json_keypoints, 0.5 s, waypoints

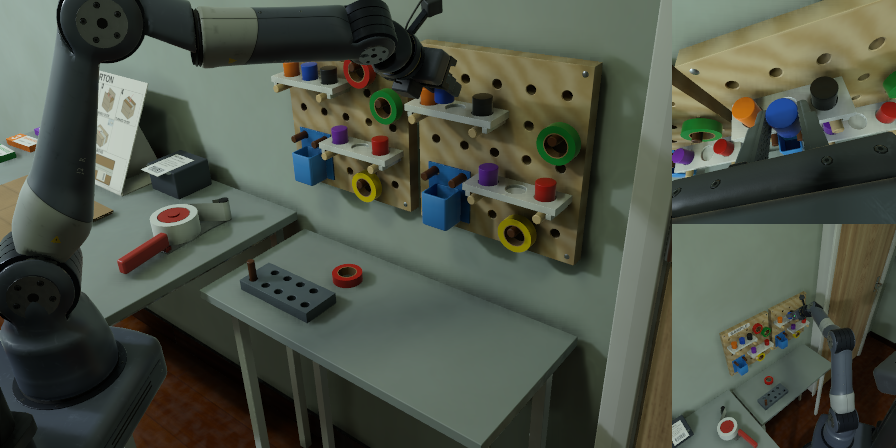R 447 -531 446, 71 -41 -58, -50 -87 0, 31. Camera -618 -588 793, 85 20 -48, 19 -98 -8
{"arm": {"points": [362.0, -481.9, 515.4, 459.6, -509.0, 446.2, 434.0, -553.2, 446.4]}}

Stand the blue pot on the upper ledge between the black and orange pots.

{"arm": {"points": [392.5, -494.9, 506.0, 481.4, -538.4, 437.3, 471.0, -555.4, 437.5]}}
